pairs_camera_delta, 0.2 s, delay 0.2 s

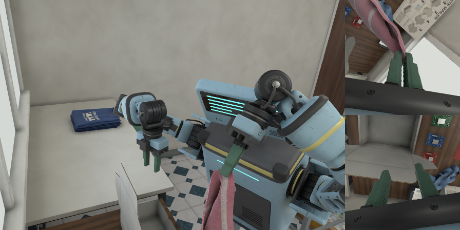R -74 178 982, -5 92 40, 73 30 -61, 42. L 120 124 616, -47 88 4, -44 -20 -88, 5. Base. Camera 1769, 6 -91 -40

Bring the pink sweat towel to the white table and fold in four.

L: position x=+0 y=+0 z=+0 grip=+2 | base forward=+0 left=+0 turn_left=+0.0
